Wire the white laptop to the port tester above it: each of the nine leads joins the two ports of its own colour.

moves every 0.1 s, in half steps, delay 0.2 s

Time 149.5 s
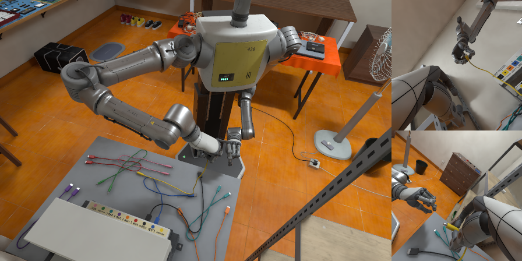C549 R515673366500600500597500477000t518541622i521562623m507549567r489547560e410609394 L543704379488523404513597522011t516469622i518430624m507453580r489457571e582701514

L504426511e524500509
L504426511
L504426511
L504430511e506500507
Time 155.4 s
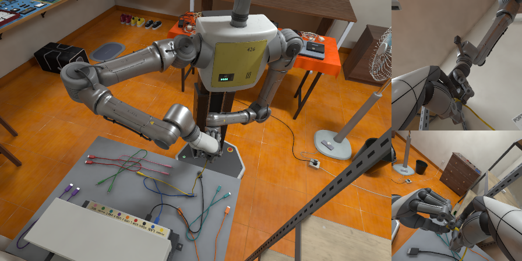C549 R515673366500600500597500477000t518541622i519562623m507549567r489547560e410609395 L516672370488496401500600496000t518462623i519437624m507454580r489457571e596709470

Rt506513495 Lt501494497i501506496m500499498r500500498
Rt506513495 Lt501489496i502510494m500500496r500500497
Rt506514495 Lt501488495i502512494r500500497
Rt505514495 Lt501488495m500500497r500500497
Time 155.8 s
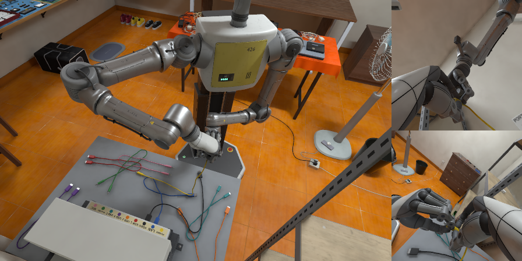C549 R515673366500600500597500477000t518541622i519562623m507549567r489547560e410609394 L516672370488496401500600496000t518460622i519439624m507453579r489456570e596709470

Rt505514495 Lt501490496i502510495m500500497r500500497
Rt505513494 Lt500494498i501506497m500500497r500500497
Rt505514494 Lt500494498m500500497r500500497
Rt505514494 Lt500494498m500500497r500499497
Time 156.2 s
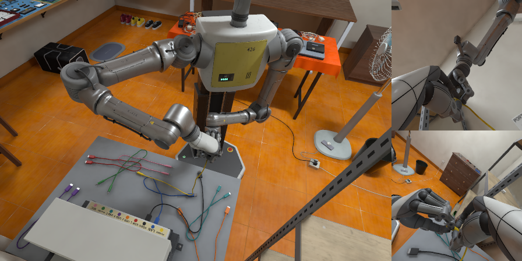C549 R515673366500600500597500477000t518541622i519562623m507549567r489547560e410609395 L516672370488496401500600496000t518460622i519439624m507453574r489456566e596709470

Rt505513495 Lt500494498m500500497r500499497
Rt505513495
Rt505513495 Lt500493497m500499497r500499498
Rt504510496i502489495 Lt500493497i501507497
Rt501503499i500496499 Lt500493497m500499498r500499499
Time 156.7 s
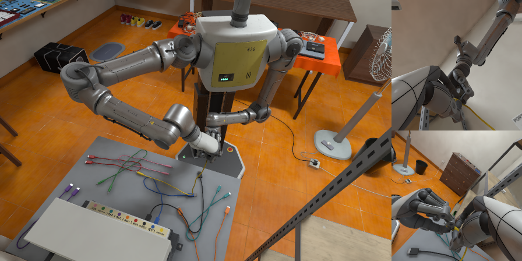C549 R515673366500600500597500477000t518541622i519562623m507549567r489547560e410609395 L516672370488496401500600496000t518460622i519439624m507453570r489455562e596709470

Rt500499500i500501500 Lt500492498m500499499r500499499
Lt500492497
hold
Rt500499500i500501500 Lt500492497
